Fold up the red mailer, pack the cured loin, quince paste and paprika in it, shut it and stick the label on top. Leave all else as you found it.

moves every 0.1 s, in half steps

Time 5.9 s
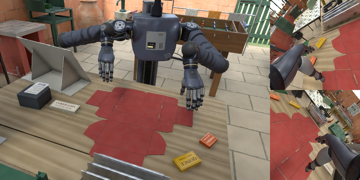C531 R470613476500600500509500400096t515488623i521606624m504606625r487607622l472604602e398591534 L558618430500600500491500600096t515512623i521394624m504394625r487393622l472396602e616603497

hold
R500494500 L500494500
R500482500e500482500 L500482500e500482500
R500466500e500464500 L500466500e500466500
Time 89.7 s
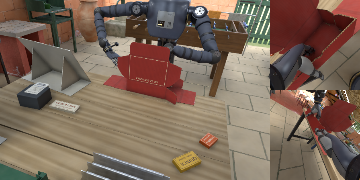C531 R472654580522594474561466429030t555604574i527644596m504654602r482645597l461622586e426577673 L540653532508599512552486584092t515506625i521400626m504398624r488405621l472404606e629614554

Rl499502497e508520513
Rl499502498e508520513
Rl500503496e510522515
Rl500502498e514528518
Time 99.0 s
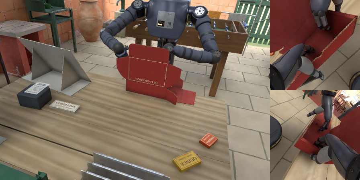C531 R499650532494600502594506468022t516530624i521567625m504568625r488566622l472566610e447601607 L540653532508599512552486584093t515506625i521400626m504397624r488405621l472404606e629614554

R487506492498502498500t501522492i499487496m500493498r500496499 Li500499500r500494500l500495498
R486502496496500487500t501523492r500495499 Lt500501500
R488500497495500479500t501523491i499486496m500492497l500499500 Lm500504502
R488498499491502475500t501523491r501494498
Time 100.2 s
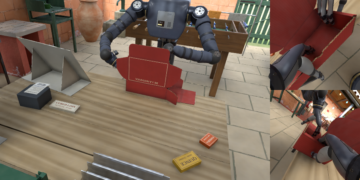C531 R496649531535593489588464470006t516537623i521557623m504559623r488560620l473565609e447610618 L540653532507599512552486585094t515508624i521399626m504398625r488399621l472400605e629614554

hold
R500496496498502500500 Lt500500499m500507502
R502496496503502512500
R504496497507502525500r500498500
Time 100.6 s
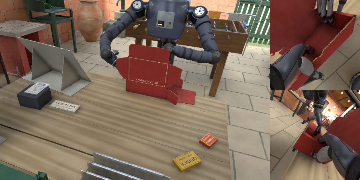C531 R496649531533594489589466470005t516538623i521558624m504559623r488561621l472564609e447609617 L540653532507599512552486585094t515507624i521399626m504398625r488399621l472400605e629614554

R504498497509502525500t501523490i499490497m500495499 Lt500501500m500507502
R504498499507502521500l500497500 Lt500500501
R504498499506502519500i500489496r500497499
R504500497506502519500t502524490i500489496m500494498
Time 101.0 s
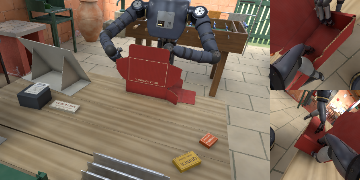C531 R496649531513599495594486467004t515539623i520558624m504559624r488560621l472562609e446605614 L540653532507599512552486585096t515509624i521399626m504398625r488399621l472400605e629614554

R504500497509500525500i500488496l500497500e499474474 Lm500508502
R506502497512500534500
R506504497514502536500t502525489m501493498
R504506497512502534500t502526488i499488495 Lt500498500
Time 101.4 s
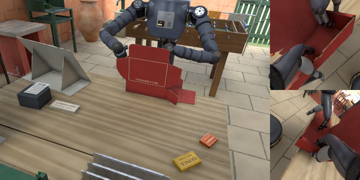C531 R497649531491600503594510467004t515538624i521557624m504558623r488559620l472559609e447600606 L540653532507599512552486585095t515508624i521399626m504397626r488399621l472400605e629614554

R502506498507500521500 Lm500509501
hold
R496504500502500502500 Lt500501500m500510501
Ri500490496l500499500
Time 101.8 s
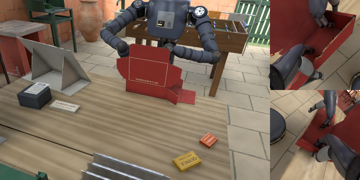C531 R497649531481598506592520467004t515538624i521556624m505557624r488559620l472559609e449598603 L540653532507599512552486584093t515507624i521399626m504398625r488399621l472400605e629614554

Rt501521491i500492497m500496498
Rt500507497i500497499m500498499
Rt500499500i499501500m500501500r500501500l500501500
Rt500498500i499502500m500502500r500502500l500503500
Rt500497500i500503500m500503500r500504500l500505500
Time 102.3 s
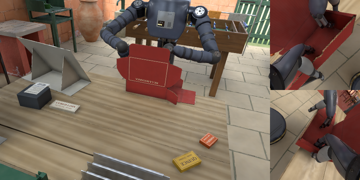C531 R497649531481598507592520467009t515535624i520559624m505559623r488560620l472560609e449598603 L540653532507599512552486584094t515508624i521399626m504399625r488399621l472400605e629614554

Rt500496500i500504500m500504500r500505500l500506500
Rt500494500i500506501m500506501r500505501l500506500
Ri500507501m499506502r500502501
R500496500498500498500t500494500i500508501m499507501r500504501l500505500
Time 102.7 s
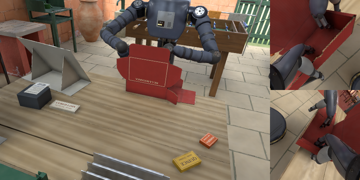C531 R496649531481598507592520467019t515530624i521565625m505565624r488565621l473566609e449598603 L540653532507599512552486584094t515508624i521399626m504399625r488399621l472400605e629614554

R500474500496500487500t500490501i500510501m500509501r500508501l500509500
R498448500493500479500i500506500m500506500r500508500
R494434503t500494500r500506500
R489432509500500498500 Lm500508502
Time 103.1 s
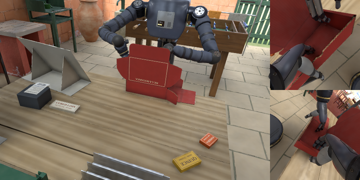C531 R496640531491600503594510467037t515521625i521573625m504573625r488573621l473575609e445597606 L540653532508599512552486584094t515508624i521399626m504399625r488399621l472400605e629614554

R482444514503500504500
R476466515503500506500 Lt501499500
R485498510
R494522503502500502500
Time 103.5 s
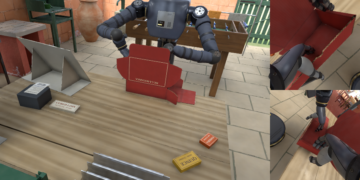C531 R492632534488599504593513467037t515521624i521573625m504573625r488574621l473575609e442593608 L540653532507599512552486585093t515507624i521399626m504399625r488399621l472400605e629614554

R500528500 Lm501508502
R502520498 Lt499501500
R498524500
R496528500i501504502
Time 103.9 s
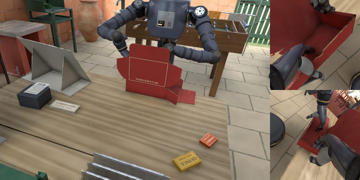C531 R493634534488599503594512467034t515521624i521569624m504571624r488574621l473575609e443594608 L540653532507599512552486585094t515508624i521399626m504398626r488399621l472400605e629613554

R496530500m500502501 Lm500509501
R494524499i501506502m500503501
R494496501i500508502m500504502
R494468501i500509502e493478495
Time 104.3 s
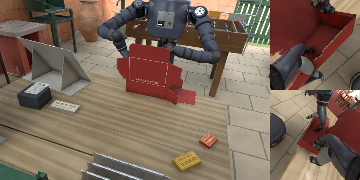C531 R492633534488599504594513467038t515521624i521574626m504574626r488574621l473575609e443594608 L540653532507599512552486585094t515508624i521399626m504400625r488399621l472400605e629614554

R498466500i500505501
Ri500499499m500499499
Ri500497499
Ri500497499
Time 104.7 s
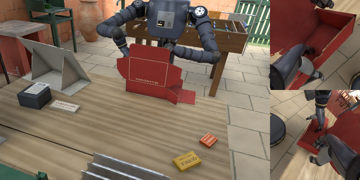C531 R492630535487599504593514467038t515521624i521574625m504573625r488574621l473575609e442591607 L540653532508599512552486585094t515508624i521399626m504400625r488399621l472400605e629613554

Lt501499500
Ri500499500 Lm500507501e494520515
Le486542533
Le480550544
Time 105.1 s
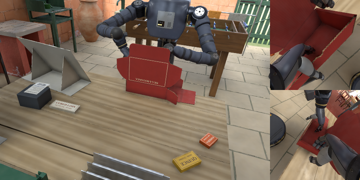C531 R492630534487599505593514467038t515521624i521573625m504573625r488574621l473575609e442591607 L540653532507599512552486585092t515507624i521399626m504400625r488399621l472400605e628618557

Lt500501500e476550547
Lm500506502e474548549
Le477536541
hold
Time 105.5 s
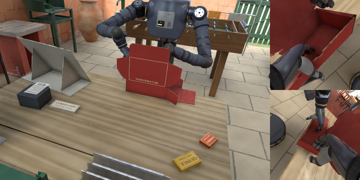C531 R492630535487599504593514467038t515521624i521573625m504573625r488574621l473575609e442591607 L540653532507599512552486584094t515508624i521399626m504399625r488399621l472400605e623627566

Lm500506501
hold
hold
R478496495496502487500t500503500i500497500m500496500r500496500l500495500 Lm500505502
R459492493491504477500t500504500i500496500r500495500 Lt499499500
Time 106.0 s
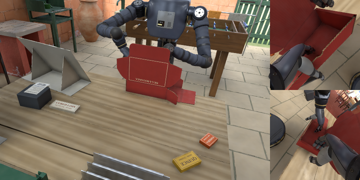C531 R491629534491600503594510467037t515521624i521573625m504573625r488573621l473574609e441592609 L540653532507599512552486584094t515508624i521399626m504399625r488399621l472400605e623627567

R448494496489504472500t500504500i500496500m500496500
R448494494489504472500t500501500i500499500m500500501r500497500
R451494492491504473500t500506499i500497500m500499500
R453496492489504472500t500502500i500498500m500498500
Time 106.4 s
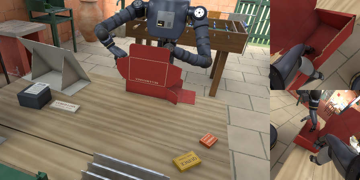C531 R480627533512599495592487464029t515525624i521569625m504570626r488568621l473570609e437594617 L540653532508599512552486585093t515507624i521399626m504399626r488399621l472400605e623627567

R453496488489504472500t500505499i500497499 Lm500505501
R454496482489506472500t500499501i500499500
R459500471488506470500t500504500i500498500
R462502461488504470500t500498501i500502501 Lm500504501
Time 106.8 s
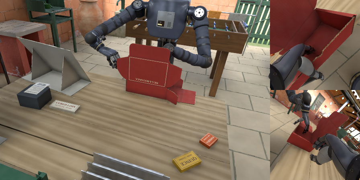C531 R472626529530594486587467462024t515528624i521567625m504567625r488568621l473570609e438598619 L540653532508599512552486585093t515507624i521399626m504399625r488399621l472400605e623627567

R466504451488504470500i500501500
R468504446486506470500
R476504447485506472500
R488506450487506474500
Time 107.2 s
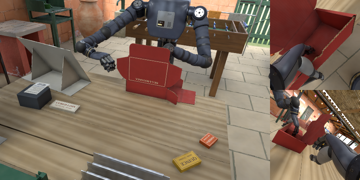C531 R465626517552581474573441465026t515526625i521567625m504567625r488568621l473570609e446600608 L540653532508599512552486584093t515507624i521399626m504399625r488399621l472400605e623627567

R510506455491508479500 Lm500504502
R527508459492508483500
R541506463494508487500
R546506469493508489500
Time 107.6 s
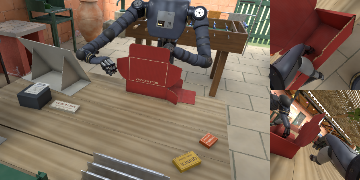C531 R469627509561571466563430466026t515526625i521567625m504567625r488568621l473570609e453601601 L540653532508599512552486584093t515507624i521399626m504399625r488399621l472400605e623627567

R531504508497508494500e489538543
R512502548498508498500e461546588 Lm500503501
R508502567500512500500
R524504567500520500500
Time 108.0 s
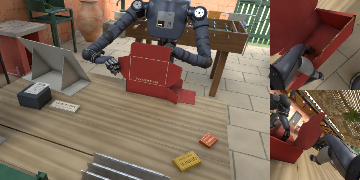C531 R475627515561568460557427462026t515526625i521567625m504567625r488568621l473570609e448610616 L540653532508599512552486584093t515507624i521399626m504400625r488399621l472400605e623627567

R541506561500526500500
R559502548500530500500i500500501
R573498529500534500500
R580496506500534498500e494504548 Lt501500500m500500502
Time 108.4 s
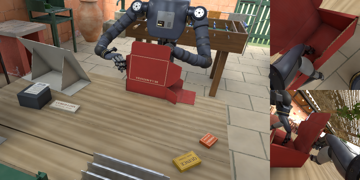C531 R486628525549569447547428449024t515526625i520564625m504567625r488568621l473570609e445617638 L540653532508599512552486584092t515507624i521399626m504401625r488399621l472400605e623627567

R579494483500534498500i501504501e485484508
R555494481498524500500i501505501e483478492 Lm500499502
R525496491i501505501 Lm500499501
Lm500499501
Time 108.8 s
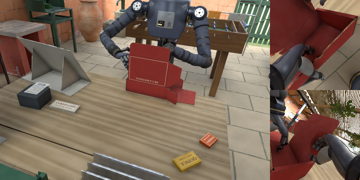C531 R496627522540568439537427443025t515526625i521567626m504566625r488568621l473570609e442613639 L540653532508599512552486584092t515507624i521399626m504401626r488399621l472400605e623627567

R502500496500500500500i500503500m500502501 Lm500498501
Rm500503501
hold
R499502496i500502500 Lt500501500i500499500m500496501r500498500l500498499
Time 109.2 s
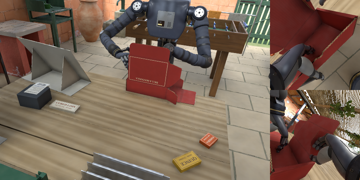C531 R497626522540568438537427443026t515526625i521568626m504567625r488568621l473570609e442613639 L540653532508599512551486585093t515507624i521399626m504400626r488399621l472400605e623627567

R474498513507494505500i500501500 Lt500505499i500495499m500491500r500495501l499495497
R441494539517486512500 Lm500489500
R442486561522482517500m500499500 L503502504504498497500m500488500r500497500
R476480578524482519500i500499500 L503484508504496499500m500488500
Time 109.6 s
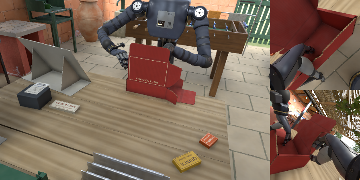C531 R489625529539575447545434440027t515526625i521569625m504569626r488568621l473570609e435605645 L540653532508599512551486585096t515512623i521396625m504399626r488394622l472398604e623627567

R517478573526482521500 L503468508502496500500m500490499
R551478559526482521500t500498500i500500499m500501500r500502500l500501500 L507452507498498502500m500501499
R557486527524484521500t500490500i500509500m500510500r500510500l500509500 L514442504496502503500m500505500
R547498494523488523500t500482500i500518500m500518500r500518500l500518500 L521436496494506503500
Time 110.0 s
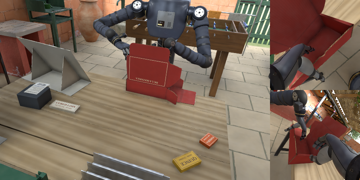C531 R495621544531590469564456436031t515524625i521570625m504570626r488570621l473572609e429594643 L542643534506599511550488586096t515512623i521396625m504390625r488393621l472398604e623626565

R541506475523490525500t500482500i500518501m500515500r500517500 L527438491494512503500m500503500
R540506471523490525500i500512500m500512500r500512500 L538442487493516505500
R540504473521490525500 L552456484493518509500
R539506475521492525500 L565476482491520511500
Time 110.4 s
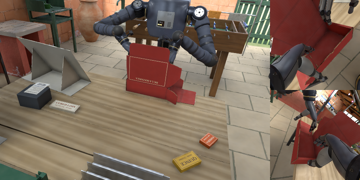C531 R503623539514598487575481436066t515506625i521588626m504587626r487588622l473588609e434594624 L550631531503600504560495580096t515512623i521396625m504393625r488393621l472398603e632621563

R542516469518490520500 L575492477491522511500
R545530461510488513500 L584502472491524511500
R543542461505488509500e542506441 L588506471491524511500
R537550464503490508500 L588508473488524513500
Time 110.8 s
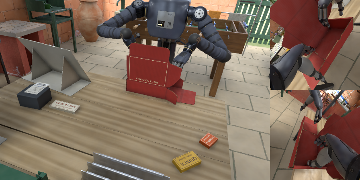C531 R512629531503600498581496442068t515506625i521588625m504588626r487588622l473588609e443594607 L568630525494600497573506568096t515512623i521396625m504393625r488393621l472398603e656615571

R528560471503494506500 L586508474488524513500
R521572478 L586506474490524513500
R512584483 L586506472490524513500
R506592487500504500500 L584508470488522513500e557436543
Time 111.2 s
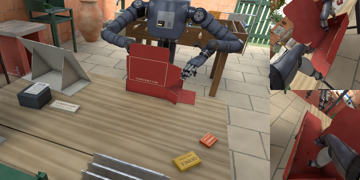C531 R517645526500600500583500444068t515506625i521588625m504588626r487589622l473588609e450600602 L587632519483598491583519552096t515512623i521396625m504393625r488393621l472398603e677599583

R503570492 L559504479491516509500
R500538498 L525502491
R500518500
R498516502
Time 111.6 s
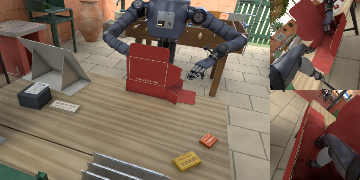C531 R518655525501600500582499443067t515505625i521588625m504587625r487589622l473588609e453604603 L594632516479597488586524545096t515512623i521396625m504393625r488393621l472398603e681594587

R498518502m500501500
hold
Rt500501500m500502500
hold
Rm500503501
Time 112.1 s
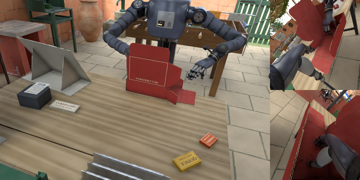C531 R518655525500600500582500443068t515505624i521588625m504587625r487589622l473588609e454604603 L594632516479597488586524545096t515512623i521396625m504393625r488393621l472398603e681594587

Lt509495502i500494498m500499500
Rt500502500i500499500 Lt539471500i501486494m500489498r499495499
Rm499504501 Lt558440486i504471483m500476495r498483493l497493495
Lt549416465i505467476m500463483r497477489l492486490
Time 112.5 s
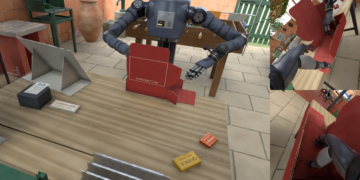C531 R518655525500600500582499443068t515504624i521588625m504587625r487589622l473588609e453604603 L594632516479597488586524545084t565474619i524375615m504376622r486383618l471396602e681594587

Lt508411452i504476480m500466480r496474484l490483486
Rt500503500 Lt484439464m500483488r497481487l491485486
Rm500505501 Li501495494m500492492r498486487l495493492
Lt488491496i501496495m500496495r499492492l497496495
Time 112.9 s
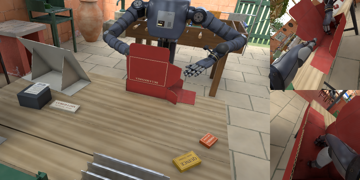C531 R518655525500600499582499443068t515505624i521589625m504587625r487589622l473588609e453604603 L594632516479597488586524545029t560399576i526360601m504350605r483358601l461381590e681594587

L498500498t493496499l499497497
L483498488500502504500
Rm499506501 L465494474497502510500t497499500
L456492462495502511500t499499499i500497496l499498497
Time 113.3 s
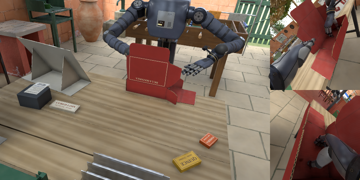C531 R518655525500600499582499443068t515505624i521589625m504587625r487589622l473588609e453604603 L589631513474596487585529544028t555397575i527359600m504347602r482355598l461378587e678598585

Rt500503501i499498500m499506502 L457494460495502509500
Rt500504501 L459498455495502507500
L462502447497500506500
Ri500501500 L465504439497500506500
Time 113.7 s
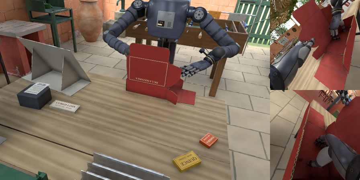C531 R518655525500600499582499443067t515506625i520587625m504588625r487589622l473588609e453604603 L581630504470594485584534542028t555396575i526359600m504347602r482355598l460377585e669606577

R498518502i501501500 L468506436m500501502
Rm499506501 L470508436498500504500
Rm500506501 L469508438m499500501r501499499
Rm501505501 L490506467m498499499
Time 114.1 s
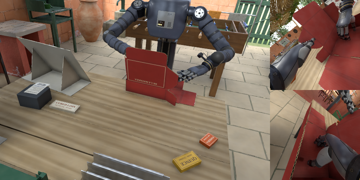C531 R518655524500600499582499442066t515507625i521588625m503590626r487589622l473588609e453604603 L574631489466593484583537541027t555396575i526359600m506349605r482355597l460377585e657611568

Rt499501500 L519502506r501500500
L539502531
Rt499500500m501503501 L542504537m498499498
Rt499499499 L548518520502504500500m498499498
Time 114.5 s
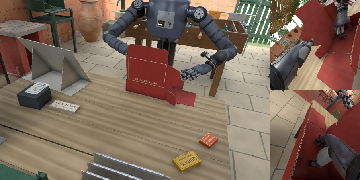C531 R518655524500600499582499442066t515507625i521588625m503590626r487589622l473588609e453604603 L582632496467593483583538541028t555396575i526359600m504347602r483355598l460377585e664609573

Rm502502500 L559538495502512496500m500499499
L567548482502516496500m501500500
Rt499498500m502501500 L569550480502516496500
L548536486502510496500
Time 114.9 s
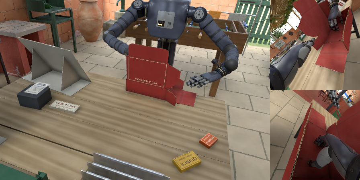C531 R518655524500600499582499442067t515507624i521588625m504590625r487589622l473588609e453604603 L596642493467594488588535532028t555396575i526359600m504347602r483355598l460377585e666609575

Rm501500501 L517514494
Rm501500501
hold
Rt499498501m501499501
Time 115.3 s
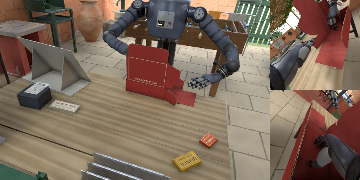C531 R518655524501600499582499442067t515506624i521588625m504590625r487589622l473588609e453604603 L597643493468594488588534532028t555396575i526359600m505347602r483355598l460377585e665609575

Lt506503501i500499499m500501501
Rm501499501 Lt520522514i498509509m500509509r500503503l501501501
Rm501499501 Lt520552532i496522518m500521516r502513512l503504505
Rt499498500m501499501 Lt495579545i495532522m499533518r503521516l506508510
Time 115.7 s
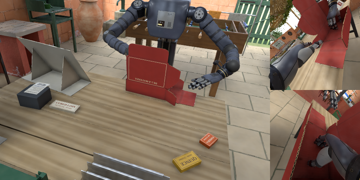C531 R518655524500600499582499442067t515506625i521588625m504589625r487589622l473588609e454604603 L597642493468594488588534532045t576427595i524373613m505361614r484363605l462379588e665609575

Lt452591538m499532515r504531519l510516515
Rm501498501 Lt445565521i498516508m500522509l509516513
Lt457540503m500515504r502515507l506510508
Lt481518497r501507503l502504503
